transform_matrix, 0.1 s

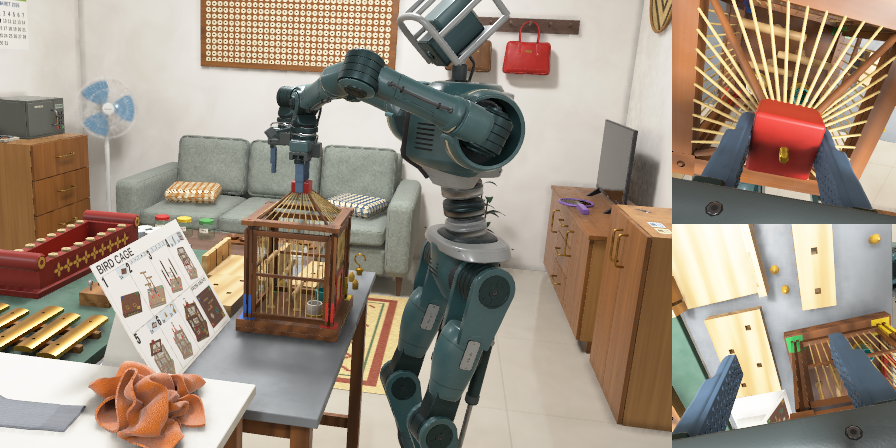R 400 -330 362, 0 0 -100, -92 39 0, 70. L 405 -62 366, 1 0 -100, -39 -92 0, 46. Base. Camera 714 1606 689, -23 -94 -24, -97 22 5
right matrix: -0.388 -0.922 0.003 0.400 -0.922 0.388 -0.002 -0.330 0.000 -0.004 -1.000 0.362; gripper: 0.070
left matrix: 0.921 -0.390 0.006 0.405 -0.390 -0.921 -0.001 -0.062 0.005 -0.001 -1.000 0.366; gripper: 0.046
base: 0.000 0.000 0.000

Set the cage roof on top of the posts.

right matrix: -0.386 -0.922 0.004 0.400 -0.922 0.386 -0.004 -0.330 0.002 -0.005 -1.000 0.362
left matrix: 0.921 -0.389 0.007 0.405 -0.389 -0.921 0.000 -0.062 0.006 -0.002 -1.000 0.361; gripper: 0.036
